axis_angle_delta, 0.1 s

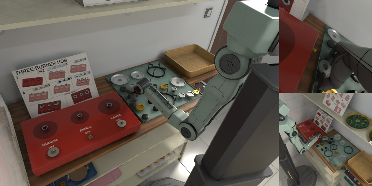R 540 232 6, 0 0 -100, 99 14 0, 32, tips 21 21 132, 22 92 133, 8 52 89, -13 48 80. Base. Camera -385 467 909, 72 -23 -65, -22 -97 9

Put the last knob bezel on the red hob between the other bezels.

position: 0.0 0.0 0.0; gripper: 2.9; thumb: 0.1 0.4 -0.3; index: 0.0 -0.4 -0.3; middle: 0.0 0.0 0.0; ring: 0.0 0.0 0.0
